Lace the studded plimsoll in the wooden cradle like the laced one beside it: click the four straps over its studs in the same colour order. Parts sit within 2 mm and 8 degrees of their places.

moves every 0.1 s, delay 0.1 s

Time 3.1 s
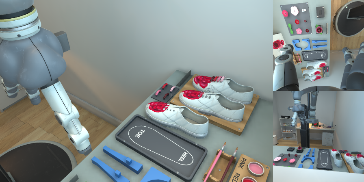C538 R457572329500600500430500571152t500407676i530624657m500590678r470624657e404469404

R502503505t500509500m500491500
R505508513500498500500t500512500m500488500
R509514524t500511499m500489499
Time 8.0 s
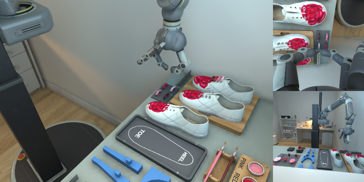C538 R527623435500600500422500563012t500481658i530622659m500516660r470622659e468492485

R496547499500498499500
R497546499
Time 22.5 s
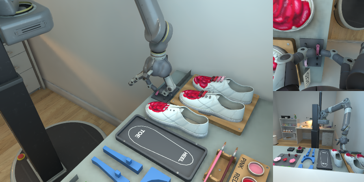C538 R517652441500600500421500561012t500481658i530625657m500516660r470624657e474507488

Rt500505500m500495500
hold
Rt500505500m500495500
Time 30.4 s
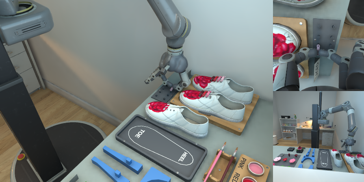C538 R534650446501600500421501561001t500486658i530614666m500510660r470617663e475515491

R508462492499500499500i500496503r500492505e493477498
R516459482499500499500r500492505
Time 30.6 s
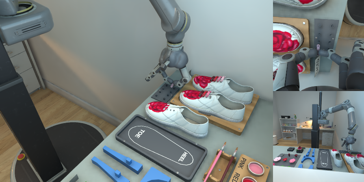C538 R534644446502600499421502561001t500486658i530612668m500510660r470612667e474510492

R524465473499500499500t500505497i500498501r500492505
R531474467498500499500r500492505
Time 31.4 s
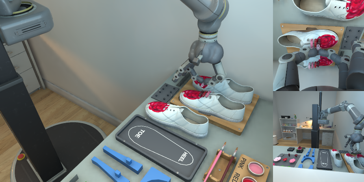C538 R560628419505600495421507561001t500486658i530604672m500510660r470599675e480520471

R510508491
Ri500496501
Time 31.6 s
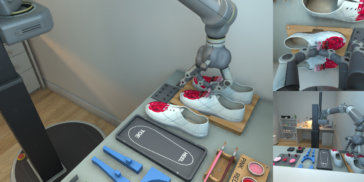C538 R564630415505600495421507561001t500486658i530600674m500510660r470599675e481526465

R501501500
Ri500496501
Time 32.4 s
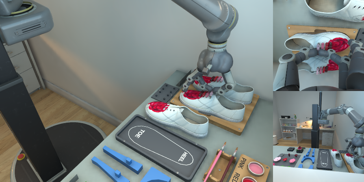C538 R566633414507600494421509561000t500486658i530597675m500510660r470599674e481529464

R500507500i500498501m500483489
R500507500
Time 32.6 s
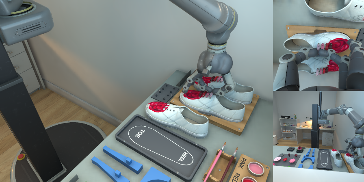C538 R566634414507600495421509561000t500486659i530596676m500510660r470597676e481530464

R500508500
R500510500
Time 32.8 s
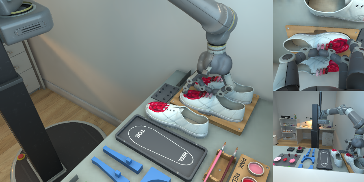C538 R566635414507600494421509561000t500486658i530595676m500510660r470596676e481530463

R500511500
R500510501
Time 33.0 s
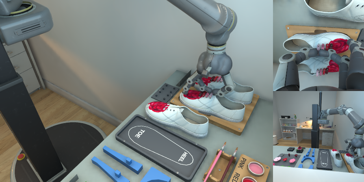C538 R566635414507600494421509561001t500487658i530595676m500511659r470596676e481531463

R500506501
R500504501
R500501501
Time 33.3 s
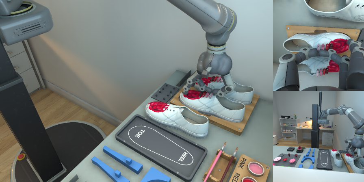C538 R566635414507600494421509561001t500487658i530595676m500511659r470596676e481530463

R500500501
hold
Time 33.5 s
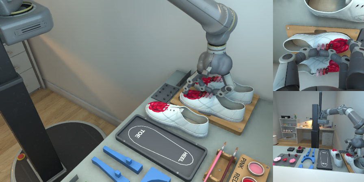C538 R566635414507600494421509561001t500487658i530595676m500510660r470596676e481530463

hold
R500500500t500506496m500491495
R500499500t500500499m500499500
Rt500498500m500502500
R500497500t500497500m500503500
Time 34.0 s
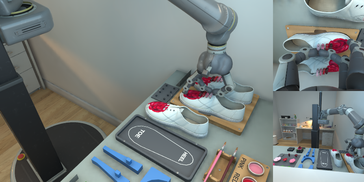C538 R566635414507600495421509561001t500486658i530595676m500510660r470596676e481530463

R500493501501500501500t500496500i500502499m500505500r500502499
R499487501t500488500i500515492m500512500r500515492
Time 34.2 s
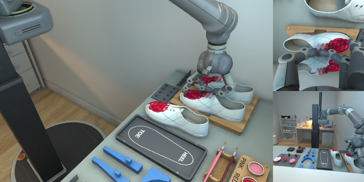C538 R566634414506600495421508561004t500484658i530595676m500512660r470596676e481530464

R496477502502500502500t500483500i500519489m500518500r500522487
R492467506502500503500i500521486r500520487
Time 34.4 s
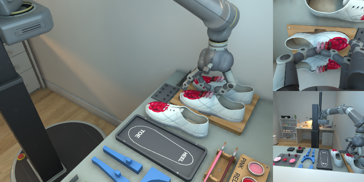C538 R565630414506600496421507561017t500479658i530604672m500519660r470605672e481529463

R486460511502499503500i500515489
R480458516i500510492m500503500r500506494
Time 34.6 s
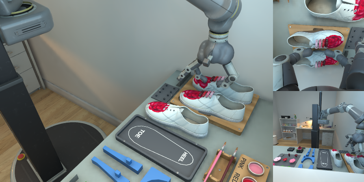C538 R563622416504600497421504561036t500469658i530616664m500529660r470618663e480524464

R477462517502500503500i500506495r500505495
R477468517r500505496
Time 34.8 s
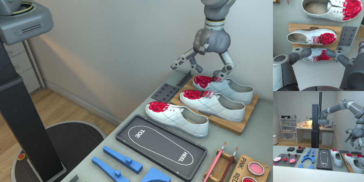C538 R559613420503600498420503560040t500467658i530622659m500530660r470619662e478514469

R482478512r500508493
R488486509501500502500r500505496
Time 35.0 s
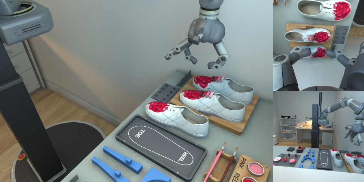C538 R554607423502600500420502561040t500467658i530624657m500530660r470620661e476507474

R494494505r500503497
R498498501500500501500
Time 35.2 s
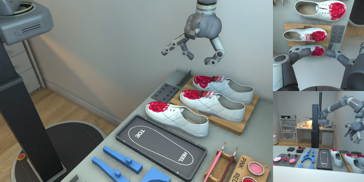C538 R552604425501600500420500561040t500467658i530624657m500530660r470624658e474503476

hold
hold
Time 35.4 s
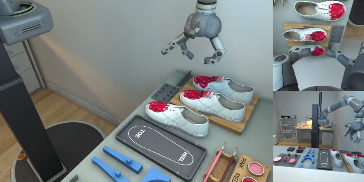C538 R552604425500600500420500561040t500467658i530624657m500530660r470624657e474502476

hold
hold
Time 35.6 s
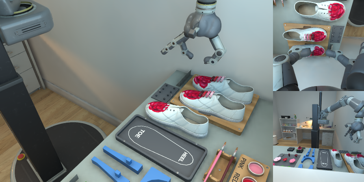C538 R552604425500600500420500561040t500467658i530624657m500530660r470624657e474502476

hold
hold
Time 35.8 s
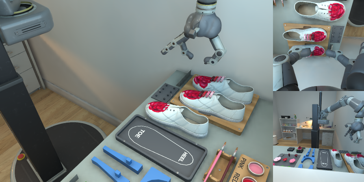C538 R552604425500600500420500561040t500467658i530624657m500530660r470624657e474503476

hold
hold
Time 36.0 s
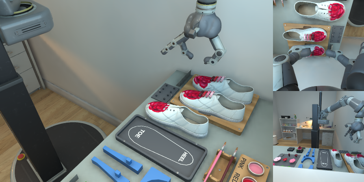C538 R552604425500600500420500561040t500467658i530624657m500530660r470624657e474503476

hold
R500500500
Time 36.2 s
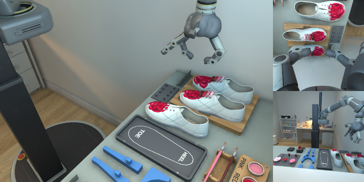C538 R552604425500600500420500561040t500467658i530624657m500530660r470624657e474503476

hold
hold
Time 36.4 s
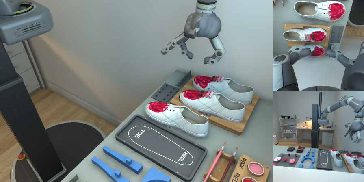C538 R552604425500600500420500561040t500467658i530624657m500530660r470624657e474503476

done
